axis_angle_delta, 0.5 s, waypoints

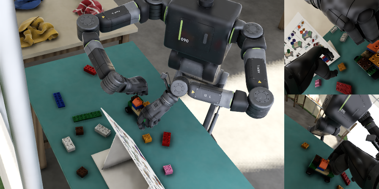R 349 -133 136, -29 7 -96, -83 48 29, 0, tips 21 44 80, 17 47 124, 6 43 74, -10 40 66, -22 38 60. L 459 -26 103, 0 0 -100, -75 66 0, 45, tips 15 -17 124, 24 -76 125, 6 -77 125, -10 -40 66, -22 -39 60. Base. Camera 1529 339 1341, -68 -26 -69, -43 90 8

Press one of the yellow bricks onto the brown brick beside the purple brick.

right position: -3.7 -1.8 0.7; rotation: 0.11 -0.95 -0.29 0.1; thumb: 0.0 0.0 0.1; index: 0.0 0.2 0.1; middle: 0.0 0.0 0.0; ring: 0.0 0.0 0.0; little: 0.0 0.0 0.0
left position: 0.0 0.0 -1.1; gripper: 4.5; thumb: 0.0 0.0 0.0; index: 0.0 0.0 0.0; middle: 0.0 0.0 0.0; ring: 0.0 0.0 0.0; little: 0.1 0.0 -0.1
base: 0.0 0.0 0.0
